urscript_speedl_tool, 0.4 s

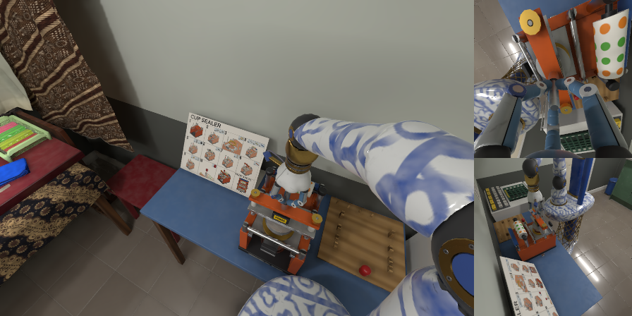R 144 519 332, 0 100 1, 97 0 22, 6, tips 0 -10 145, 11 7 145, -9 6 145. Base. Camera 1605, 0 72 69, 100 0 0

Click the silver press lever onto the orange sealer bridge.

speedl(in_tool([0.000, 0.000, -0.035, 0.00, 0.00, 0.00]), a=5)
rq_move(219)
set_thumb([0.000, 0.000, 0.000])
set_index([0.000, 0.000, 0.000])
set_middle([0.000, 0.000, 0.000])
set_base([0.000, 0.000, 0.000])
